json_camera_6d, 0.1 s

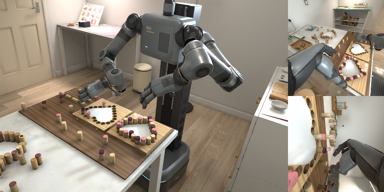R -329 17 1152, -83 42 37, -29 24 -93, 19, tips 17 22 124, 26 71 125, 6 44 74, -13 40 66. L 53 2 838, -7 52 85, 98 -14 17, 96, tips 17 13 122, 29 -106 123, 6 -107 125, -18 -107 121. Base. Camera 675, 6 -88 -47
{"right": {"position": [-0.329, 0.017, 1.152], "rotation": [0.474, 0.877, 0.076, -0.295, 0.239, -0.925], "gripper": 0.019, "thumb": [0.017, 0.022, 0.124], "index": [0.026, 0.071, 0.125], "middle": [0.006, 0.044, 0.074], "ring": [-0.013, 0.040, 0.066]}, "left": {"position": [0.053, 0.002, 0.838], "rotation": [-0.209, -0.843, 0.496, 0.975, -0.142, 0.170], "gripper": 0.096, "thumb": [0.017, 0.013, 0.122], "index": [0.029, -0.106, 0.123], "middle": [0.006, -0.107, 0.125], "ring": [-0.018, -0.107, 0.121]}, "base": [0.000, 0.000, 0.000]}

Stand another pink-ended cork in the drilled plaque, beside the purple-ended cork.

{"right": {"position": [-0.368, -0.006, 1.190], "rotation": [0.450, 0.893, 0.029, -0.394, 0.228, -0.890], "gripper": 0.019, "thumb": [0.017, 0.021, 0.124], "index": [0.025, 0.071, 0.125], "middle": [0.006, 0.044, 0.074], "ring": [-0.013, 0.040, 0.066]}, "left": {"position": [0.052, 0.002, 0.838], "rotation": [-0.209, -0.842, 0.497, 0.975, -0.142, 0.170], "gripper": 0.096, "thumb": [0.017, 0.013, 0.122], "index": [0.029, -0.106, 0.123], "middle": [0.006, -0.107, 0.125], "ring": [-0.018, -0.107, 0.121]}, "base": [0.000, 0.000, 0.000]}
